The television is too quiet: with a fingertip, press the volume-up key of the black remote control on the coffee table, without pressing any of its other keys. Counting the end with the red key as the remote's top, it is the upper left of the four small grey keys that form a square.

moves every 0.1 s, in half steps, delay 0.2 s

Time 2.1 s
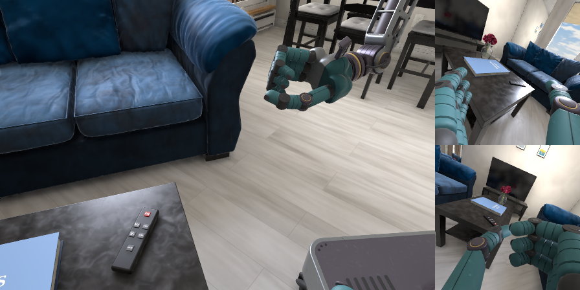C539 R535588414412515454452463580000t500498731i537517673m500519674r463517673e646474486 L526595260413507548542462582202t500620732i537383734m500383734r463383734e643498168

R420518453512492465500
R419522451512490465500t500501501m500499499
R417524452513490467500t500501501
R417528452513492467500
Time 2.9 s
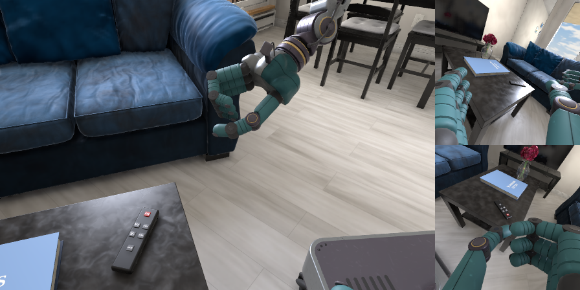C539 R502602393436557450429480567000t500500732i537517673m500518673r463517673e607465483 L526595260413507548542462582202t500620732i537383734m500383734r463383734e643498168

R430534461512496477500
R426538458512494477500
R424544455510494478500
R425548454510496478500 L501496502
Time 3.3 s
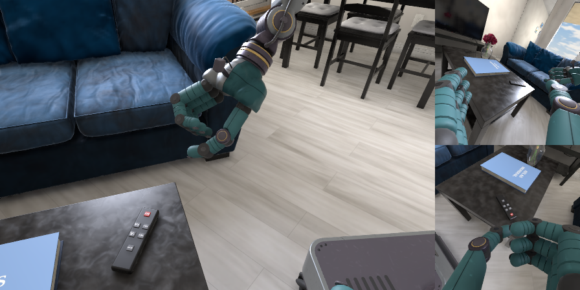C539 R486611383450571451423489563000t500500732i537517673m500518673r463517673e581463471 L526595260413507548542462582202t500620732i537383734m500383734r463383734e643498168

R430548454511496479500
R436544457510498485500e402514412
R449542463508498490500 L502496499
R460536473
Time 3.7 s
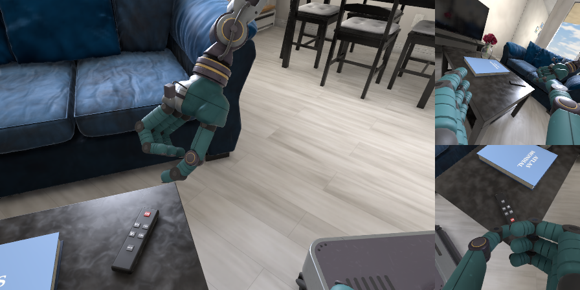C539 R471622373465580452419500559000t500500732i537518673m500518673r463518673e565473456 L526595260413507548542462582202t500620732i537383734m500383734r463383734e643498168

R470528478505502501500
R481520484
R488512491
hold
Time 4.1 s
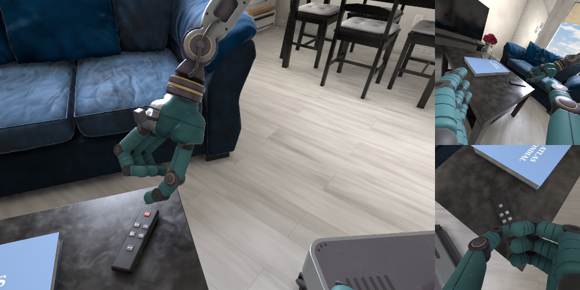C539 R463629367468583453419502558000t500500732i537518673m500518673r463518673e559479446 L526595260413507548542462582202t500620732i537383734m500383734r463383734e644498168

hold
hold
hold
hold
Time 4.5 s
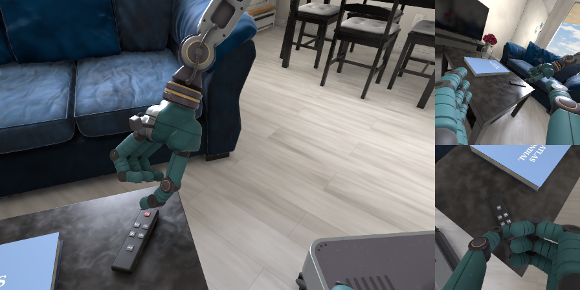C539 R462631366467583454419500559000t500500732i537517673m500518673r463518673e557478445 L526595260413507548542462582202t500620732i537383734m500383734r463383734e643498168

hold
R500494500
hold
R502494499
hold
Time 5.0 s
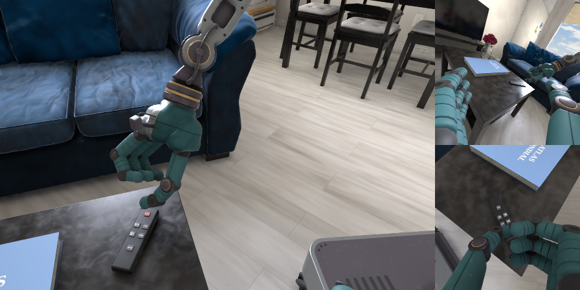C539 R462630366467583455419500559000t500500732i537517673m500518673r463518673e557478445 L526595260413507548542462582202t500620732i537383734m500383734r463383734e643498168

hold
R495500491
R489504481
R485510472
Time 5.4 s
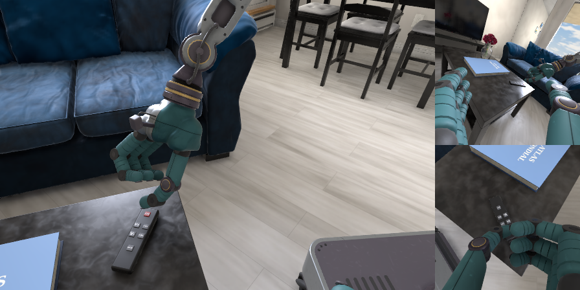C539 R462631365467583455419500559000t500500732i537517673m500518673r463518673e557478445 L526595260413507548542462582202t500620732i537383734m500383734r463383734e643498168

R483514473
R488514479
R493512488
R498512497
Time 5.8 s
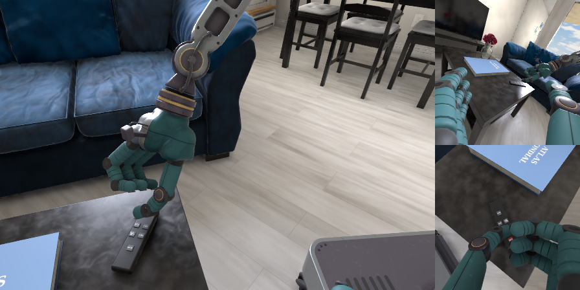C539 R459634360468583454419501559000t500500732i537517673m500518673r463517673e555483439 L526595260413507548542462582202t500620732i537383734m500383734r463383734e643498168

R502512499
R502512499
R498508501e498510489
R501506502
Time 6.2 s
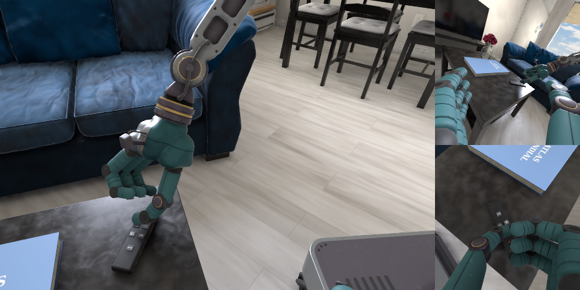C539 R458637359467583454419500559000t500500732i537517673m500518673r463518673e555486438 L526595260413507548542462582202t500620732i537383734m500383734r463383734e644498168

R503504501
hold
hold
R500500500
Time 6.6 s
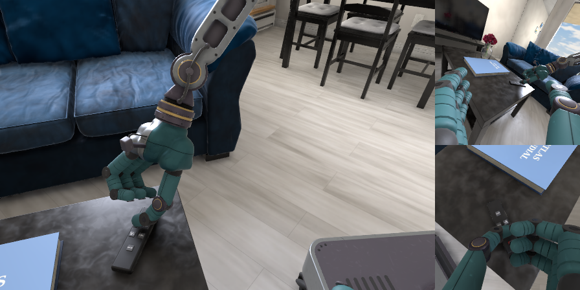C539 R458639359467583454419500559000t500500732i537517673m500518673r463518673e555487437 L526595260413507548543462582202t500620732i537383734m500383734r463383734e643498168

hold
R501498502
R501482502
R503462501
R506434506
R512414516
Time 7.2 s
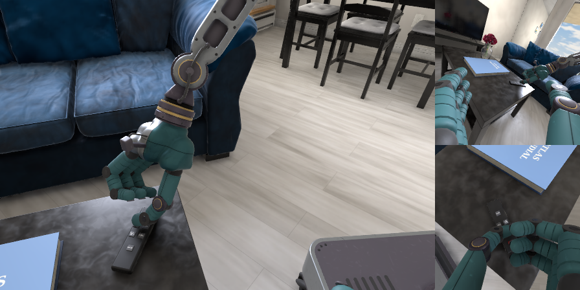C539 R458637359467583454419500559000t500500732i537517673m500518673r463518673e554483438 L526595260413507548542462582202t500620732i537383734m500383734r463383734e643498168

R520402525e497404537
R526404531
R527418533
R527436533
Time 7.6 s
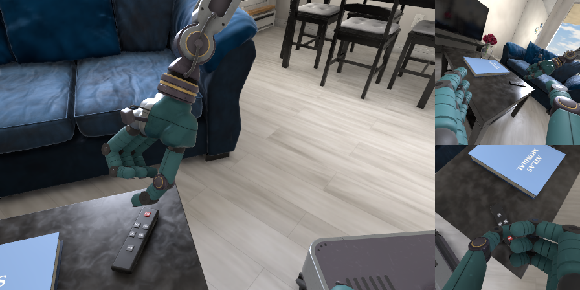C539 R461619363465582455420499560000t500500732i537517673m500518673r463517673e552460445 L526595260413507549543462582202t500620732i537383734m500383734r463383734e643498168

R522456524
R515470517
R510486505
hold
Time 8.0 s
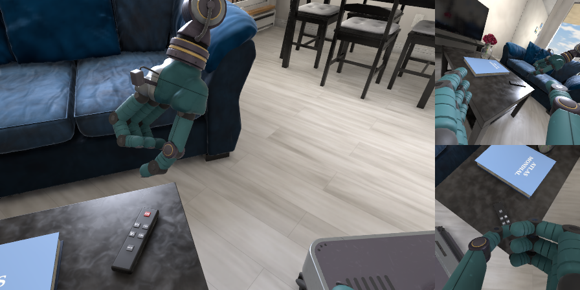C539 R466607370466583455420499559000t500500732i537517673m500518673r463517673e556451452 L526595260413507548543462582202t500620732i537383734m500383734r463383734e643498168

hold
hold
Ri500500501m500500501r500500501
Rt500483506i500506517m500505517r500506517
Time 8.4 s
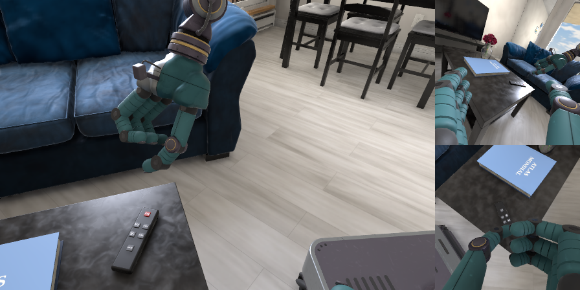C539 R466606370467583455419500559000t500500732i537517673m500518673r463518673e557452453 L526595260413507548542462582202t500620732i537383734m500383734r463383734e643498168

Rt500444512i500532548m500531548r500532548
Rt500418508i500573558m500572558r500573558
Rt500405495i500588538m500588538r500588538
Rt500431490
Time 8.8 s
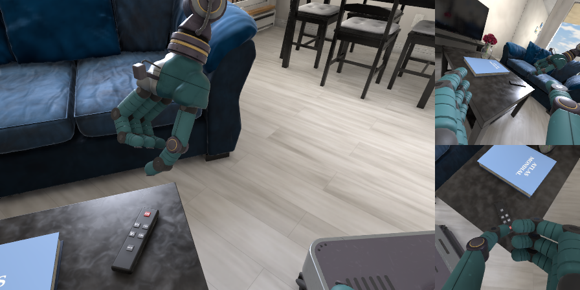C539 R466606370467583455419500559039t500469742i537537711m500536710r463537711e557452453 L526595260413507548543462582202t500620732i537383734m500383734r463383734e643498168

Rt500456489m500528499
Ri500509498m500509498r500509498
Ri500504499m500504499r500504499
Rm500502500
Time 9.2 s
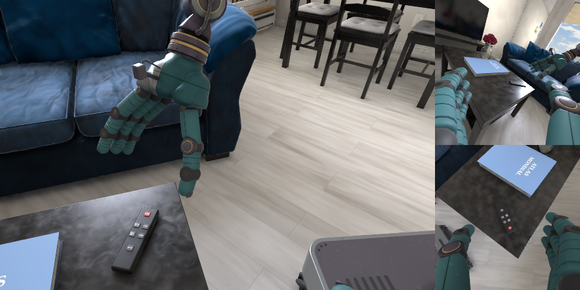C539 R466606370467583455419500559201t500385734i537614735m500614735r463614735e557452453 L526595260413507548543462582202t500620732i537383734m500383734r463383734e643498168

hold
hold
hold
hold
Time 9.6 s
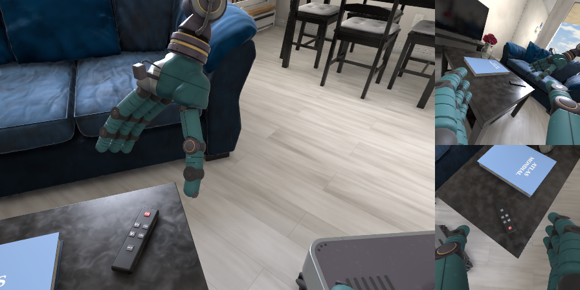C539 R466606370467583455419500559202t500381732i537617734m500617735r463617734e557452453 L526595260413507548543462582202t500620732i537383734m500383734r463383734e643498168

hold
hold
hold
hold
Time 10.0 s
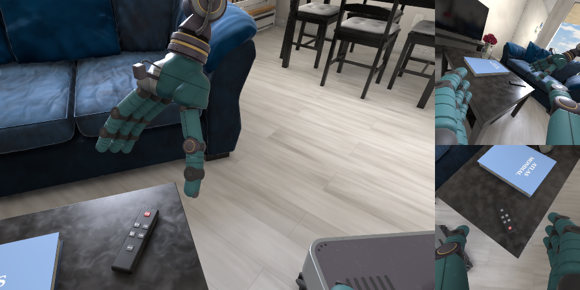C539 R466606370467583455419500559202t500381732i537617734m500617735r463617734e557452453 L526595260413507548543462582202t500620732i537383734m500383734r463383734e643498168

hold
hold
hold
hold
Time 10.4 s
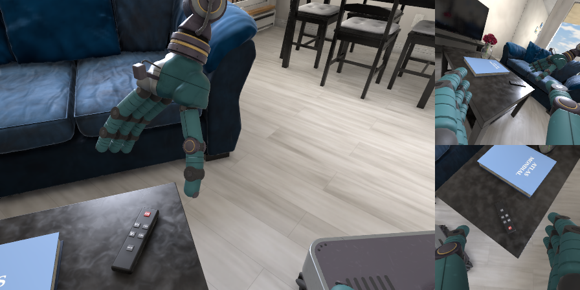C539 R466606370467583455419500559202t500381732i537617734m500617735r463617734e557452453 L526595260413507548543462582202t500620732i537383734m500383734r463383734e643498168

done
